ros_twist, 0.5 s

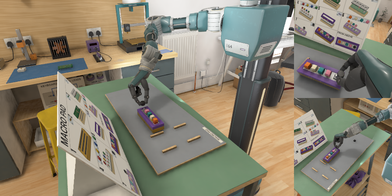R 570 -37 78, 1 46 -89, 100 0 1, 6, tips 15 31 124, 16 60 125, 6 44 66, -10 42 58, -21 41 52. Base. Camera 846 636 501, -36 -80 -49, -90 44 -6

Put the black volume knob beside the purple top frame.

twist: {linear: {x: -0.001, y: 0.025, z: -0.010}, angular: {x: -0.04, y: -0.03, z: 0.00}}
gripper: {position: 0.000}
thumb: {thumb_x: 0.000, thumb_y: 0.000, thumb_z: 0.000}
index: {index_x: 0.000, index_y: 0.000, index_z: 0.000}
middle: {middle_x: 0.000, middle_y: 0.000, middle_z: 0.000}
ring: {ring_x: 0.000, ring_y: 0.000, ring_z: 0.000}
little: {little_x: 0.000, little_y: 0.000, little_z: 0.000}
cmd_vel: {linear: {x: 0.000, y: 0.000}, angular: {z: 0.000}}
